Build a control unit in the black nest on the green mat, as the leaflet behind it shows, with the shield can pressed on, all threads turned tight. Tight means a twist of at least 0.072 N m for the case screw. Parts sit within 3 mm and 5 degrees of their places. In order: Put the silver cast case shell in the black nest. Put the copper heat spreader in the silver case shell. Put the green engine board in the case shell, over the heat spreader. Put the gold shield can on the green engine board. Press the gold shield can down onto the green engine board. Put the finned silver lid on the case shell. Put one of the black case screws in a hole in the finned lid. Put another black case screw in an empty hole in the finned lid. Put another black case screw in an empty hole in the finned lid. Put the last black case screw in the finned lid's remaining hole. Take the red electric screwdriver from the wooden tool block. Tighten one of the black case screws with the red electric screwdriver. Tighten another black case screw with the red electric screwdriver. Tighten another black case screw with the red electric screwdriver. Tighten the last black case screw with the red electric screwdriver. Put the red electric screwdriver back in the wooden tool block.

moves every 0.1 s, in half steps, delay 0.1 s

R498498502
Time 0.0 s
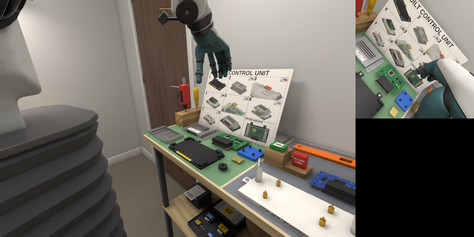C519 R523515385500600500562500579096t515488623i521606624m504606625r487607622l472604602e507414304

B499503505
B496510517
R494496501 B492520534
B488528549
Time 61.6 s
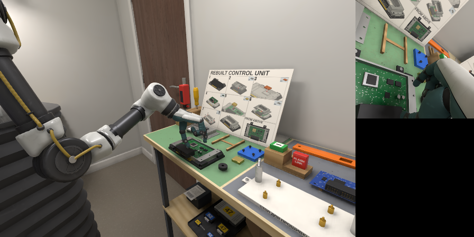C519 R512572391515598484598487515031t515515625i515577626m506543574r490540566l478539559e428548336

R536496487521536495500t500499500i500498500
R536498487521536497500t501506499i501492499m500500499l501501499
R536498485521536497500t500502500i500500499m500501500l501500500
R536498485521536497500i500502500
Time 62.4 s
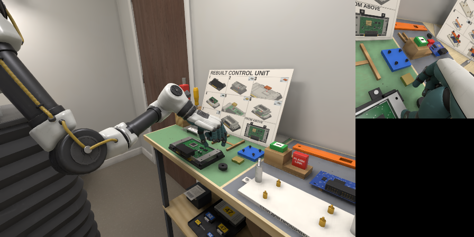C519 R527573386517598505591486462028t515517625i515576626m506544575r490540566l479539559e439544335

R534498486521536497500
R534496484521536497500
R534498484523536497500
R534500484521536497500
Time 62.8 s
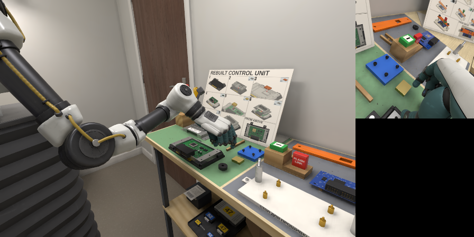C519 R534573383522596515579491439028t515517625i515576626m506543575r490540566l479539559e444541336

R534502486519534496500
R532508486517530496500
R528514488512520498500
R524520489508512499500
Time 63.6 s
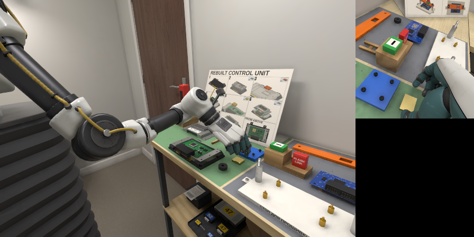C519 R544577379530593523560500420028t515517625i515576626m506543575r490540566l479539559e450538339

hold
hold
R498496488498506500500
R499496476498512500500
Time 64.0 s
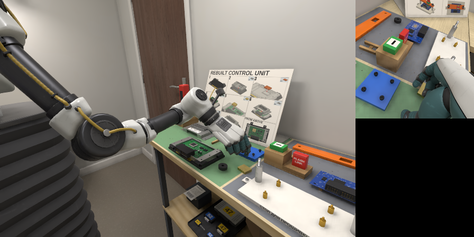C519 R544577379530593522559500419028t515517625i515576626m506543575r490540566l479539559e450538339

R499496460500520500500
R501496450500524500500
R500496454500522500500
R500496466500516500500
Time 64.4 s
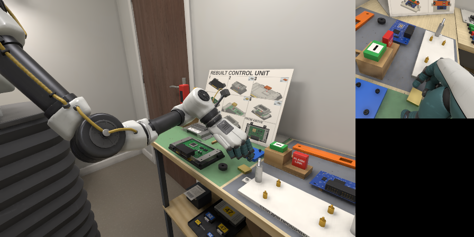C519 R545577371533593518549500413028t515517625i515576626m506543575r490540566l479539559e451537337

R498496484500510500500
hold
hold
hold
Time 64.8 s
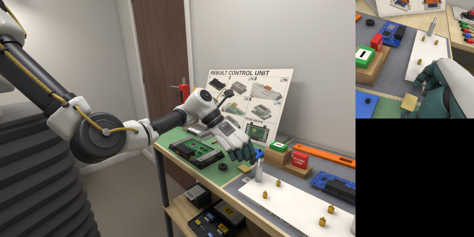C519 R545577368534593516543500410028t515517625i515576626m506543575r490540566l479539559e452537335

hold
R499512496
R497526492
R497532492
R499526496
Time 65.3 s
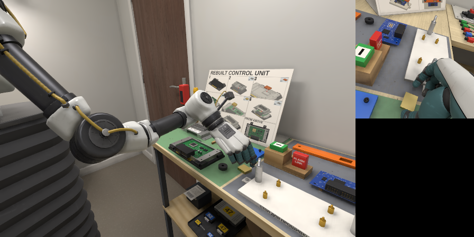C519 R545580367534593516543500410028t515517625i515576626m506543575r490540566l479539559e452537335

R498522500
R496520501
R498512502
R498502500
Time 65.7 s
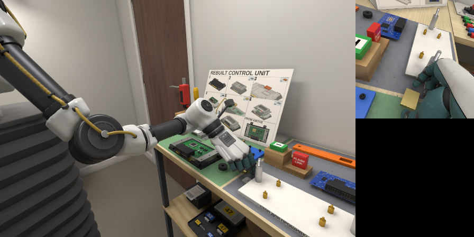C519 R545585366534593516543500410028t515517625i515576626m506543575r490540566l479539559e450538336

hold
Rt500507500i500494500
Rt500513500i500488500
Rt500507500i500493500
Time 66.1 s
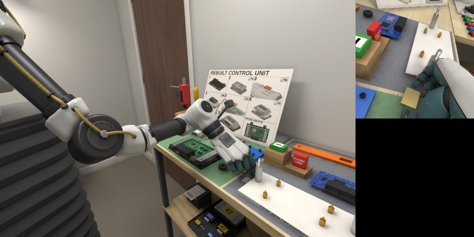C519 R545586366534593517544500410024t515519625i515573626m506543575r490540566l479539559e450538336

Rt500511498i501492498m500500499l500500499
Rt500520495i502483495m500500497r500500497l500500498
Rt502530490i504474491l501500497
Rt502530489i504474490m500500497r500500497
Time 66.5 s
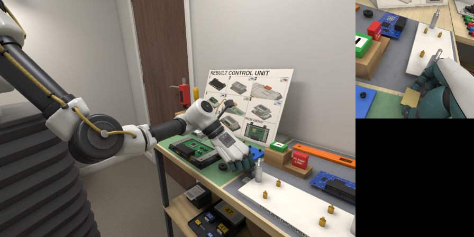C519 R545586367534593517543500410015t516525625i516567625m506543573r490540564l479539558e450538336

Ri504474490m500500497r500500497l501501497
Ri502473490m500500497
Rt502528490m500500497r500500497l500500498
Ri501473489m500500497r500501497l500500498
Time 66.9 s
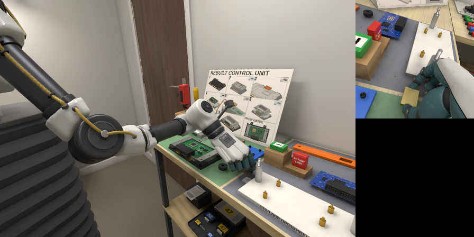C519 R545586366534593516543500410014t516526624i516567625m506544569r490540561l479540555e450538336

hold
Ri504473490m500500497r500501498l500501498
hold
R496492499
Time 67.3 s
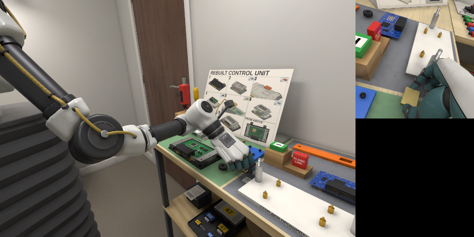C519 R545586366534593516543500410014t517526624i516567625m506544566r490541558l479540553e450538336

R496478501m500501498r500501499l500501499
R491456509500498500500t501525492i504476492
R479436523t500517496i503484496r500501499l500501499
R458438545500494500500t500513497i502487497m500501499r499501499
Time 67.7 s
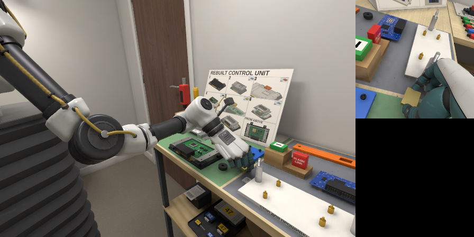C519 R544581367534593516544500410015t516526624i515567625m506544563r490542557l478541551e451537335

R438458571500492500500
R424482585500490500500t501516496i503484495r500501499
R417494592500490500500t501519495i503481494
R417498592500490500500t501522494i503478493
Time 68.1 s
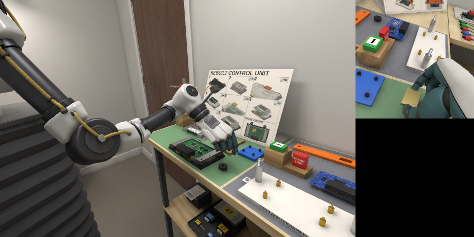C519 R532574381533593518549500413016t516525624i515567625m506545562r490543556l478542551e442542343

R417498592500490500500t502520494i503481494
R424498585500492500500t501514497i502488497
R434502574500492500500
R448506558500494500500
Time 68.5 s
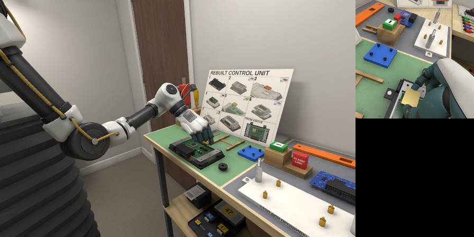C519 R517574399532593520554500416016t516525625i515567625m506545562r490543556l478542551e430545357

R462512541500496500500
R474516529
R479520519502498500500
R484516514
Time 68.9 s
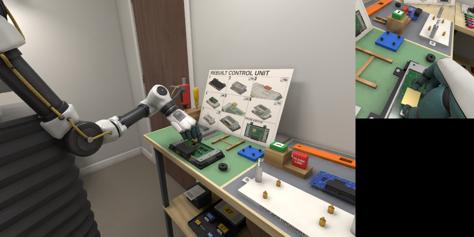C519 R510577407531593520556500417016t516525625i515567625m506545562r490543556l478542551e425545362

hold
R496500501
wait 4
R498496498
hold
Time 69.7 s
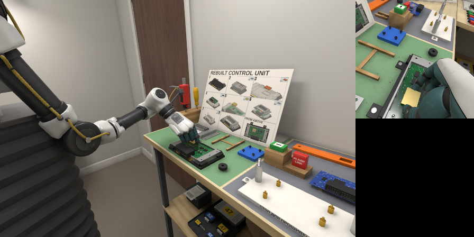C519 R509579408531593521557500418016t516525625i515567625m506545562r490543556l478542551e424546362

hold
hold
R496498499
R496500499
R494504499
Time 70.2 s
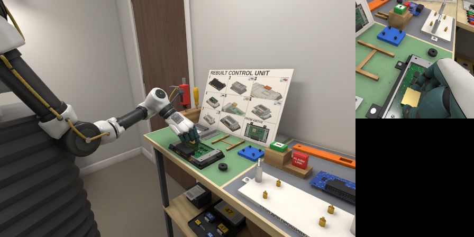C519 R509579408531593521557500418016t516525625i515567625m506545562r490543556l478542551e424546362

R496506499
R496506499
R498504500
R498502500498498500500
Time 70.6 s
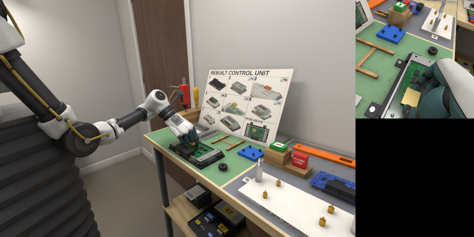C519 R508581408531593521556500417016t516525625i515567625m506545562r490543556l478542551e423546361

hold
Rt501517496i502485496
R498500500t501520494i503482494
Rt501523493i503479493
Rt501518495i503483495
Rt500506499i501494499
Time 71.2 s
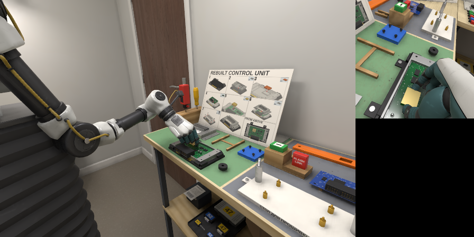C519 R508581408531593521557500418016t516525625i515567625m506545562r490543556l478542551e423546361

R496496497t500499500i500501500
Rt500497500i500503500
R498496500t500495500i500505500
R498492500
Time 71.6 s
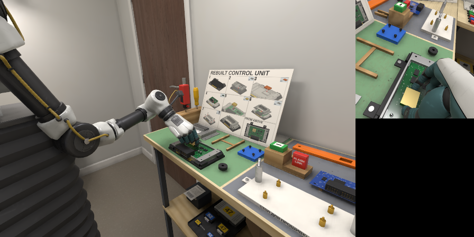C519 R508581408530593521557500418021t516522625i515570625m506545562r490543556l478542551e423546361

R498484500i500502500
R498480500m500499504r500499504l500499503
R498480500t499500500m500498507r500499503
R498486500t499501500m500499508r500498506l501498506
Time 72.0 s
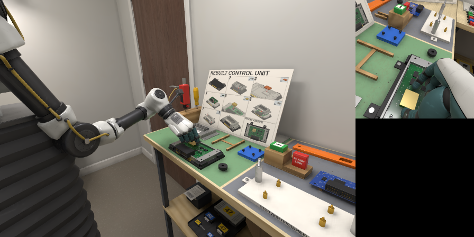C519 R508579408531593521557500418024t516520625i515572625m506544565r490542558l478541552e423546361

Rm500500507r500499504
Rm500500505r500500504l500500503
Rt500507499i500495500r500499504l500500503
Rt500514499i500489500m500500502
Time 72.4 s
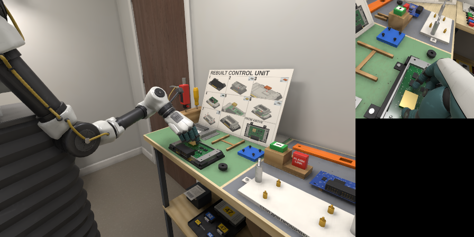C519 R508578407531593521557500418022t515521625i515572625m506543573r490541563l478540557e423546361

Ri500488500
Rt500505499i500494499
Rt502521493i504479492m500500498r500501498l501500498
Rt500501500i500498500m499500500r500500501l501500500
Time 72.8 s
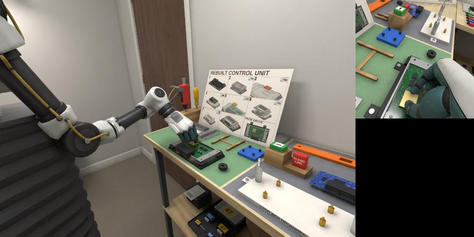C519 R508578407531593521557500418000t516537622i517556623m506544574r490540565l479539559e423546361

Rt499497502m500500501
Rt500499501i499500501m500500497r500500498l500500498
Rt500497501i500502501m501500500r499500500l500500501
Ri500502501m500500501r500500501
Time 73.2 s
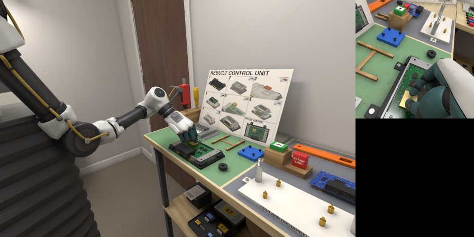C519 R508578407531593521557500418000t515537623i516556624m506544572r490540564l479539558e423546361

Rr500500502
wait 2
R498500502
R498504502
R498510500
